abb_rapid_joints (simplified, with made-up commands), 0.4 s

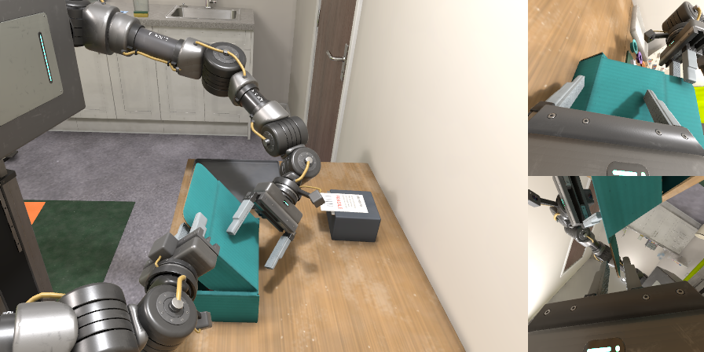R joints 68 47 -89 90 -15 54 17, 527 -124 217, -18 98 -7, -74 -18 -64, 25. L joints 79 10 -111 51 -17 58 -68, 614 -40 119, -28 -86 -42, -64 -17 75, 106. Torso joints 774. Base. Camera 738 -607 644, -16 83 -53, 97 22 5
T_ROB_R: MoveAbsJ [68.4,46.9,-88.5,90.0,-14.7,54.3,17.0], v10, fine, tool0;
T_ROB_R: g_MoveTo 25.2;
T_ROB_L: MoveAbsJ [78.7,9.7,-110.6,50.6,-16.6,57.7,-68.2], v10, fine, tool0;
T_ROB_L: g_MoveTo 106.4;
Set_torso [773.9];
Set_base [0.0,0.0,0.0];

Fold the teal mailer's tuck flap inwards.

T_ROB_R: MoveAbsJ [68.2,47.1,-88.3,90.3,-14.6,54.0,17.2], v10, fine, tool0;
T_ROB_R: g_MoveTo 19.0;
T_ROB_L: MoveAbsJ [78.8,9.7,-110.6,50.6,-16.6,57.6,-68.3], v10, fine, tool0;
